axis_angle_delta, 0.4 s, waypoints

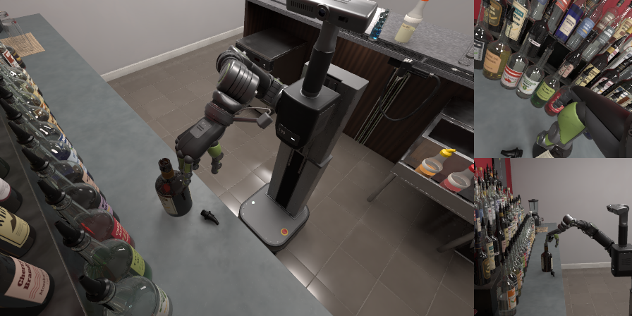R 575 62 230, 15 14 -98, 98 -12 13, 40, tips 16 10 113, 17 84 113, 6 50 71, -12 46 64, -26 44 58. Camera 723 324 650, -45 -45 -77, -73 68 3

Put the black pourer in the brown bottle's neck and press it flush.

position: -1.0 0.8 -10.1; rotation: -0.80 0.12 0.59 24.7; gripper: 3.5; thumb: 0.0 0.4 0.0; index: 0.0 -0.3 0.0; middle: 0.0 0.0 0.0; ring: 0.0 0.0 0.1; little: -0.1 0.0 0.0
